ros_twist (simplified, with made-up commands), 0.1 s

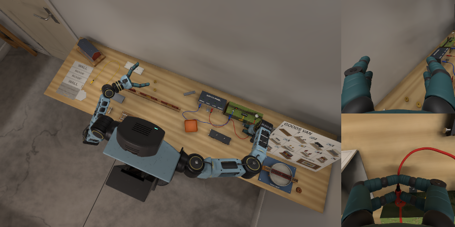R 441 -567 43, -1 -3 -100, 8 100 -3, 0, tips 19 -4 108, 19 6 109, -19 10 108, -19 -10 108. L 447 223 303, 80 -59 -7, -58 -74 -35, 112, tips 19 66 131, 19 -66 131, -19 -66 131, -19 66 131. Base. Camera 52 -125 1294, 23 9 -97, 39 -92 1

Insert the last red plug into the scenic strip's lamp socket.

right_twist: {linear: {x: 0.015, y: -0.003, z: -0.057}, angular: {x: 0.06, y: 0.07, z: 0.13}}
right_gripper: {position: 0.000}
right_thumb: {thumb_x: 0.000, thumb_y: 0.000, thumb_z: 0.000}
right_index: {index_x: 0.000, index_y: 0.000, index_z: 0.000}
right_middle: {middle_x: 0.000, middle_y: 0.000, middle_z: 0.000}
right_ring: {ring_x: 0.000, ring_y: 0.000, ring_z: 0.000}
left_twist: {linear: {x: 0.000, y: 0.000, z: 0.000}, angular: {x: 0.00, y: 0.00, z: 0.00}}
left_gripper: {position: 0.112}
left_thumb: {thumb_x: 0.000, thumb_y: 0.000, thumb_z: 0.000}
left_index: {index_x: 0.000, index_y: 0.000, index_z: 0.000}
left_middle: {middle_x: 0.000, middle_y: 0.000, middle_z: 0.000}
left_ring: {ring_x: 0.000, ring_y: 0.000, ring_z: 0.000}
cmd_vel: {linear: {x: 0.000, y: 0.000}, angular: {z: 0.00}}
